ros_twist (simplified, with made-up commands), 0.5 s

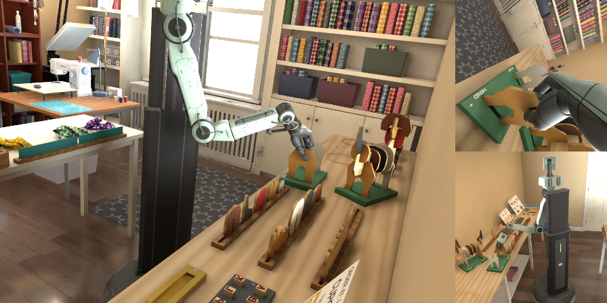R 61 601 143, 20 43 -88, -84 53 7, 3, tips 19 43 148, 30 65 151, 7 65 150, -14 52 67. Base. Camera 1537 -10 632, -94 16 -31, 13 99 11

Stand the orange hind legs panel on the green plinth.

twist: {linear: {x: 0.004, y: -0.001, z: 0.006}, angular: {x: 0.00, y: 0.00, z: 0.00}}
gripper: {position: 0.006}
thumb: {thumb_x: -0.014, thumb_y: -0.052, thumb_z: 0.020}
index: {index_x: 0.005, index_y: 0.038, index_z: 0.014}
middle: {middle_x: 0.001, middle_y: 0.023, middle_z: 0.011}
ring: {ring_x: 0.000, ring_y: 0.000, ring_z: 0.000}
cmd_vel: {linear: {x: 0.000, y: 0.000}, angular: {z: 0.000}}
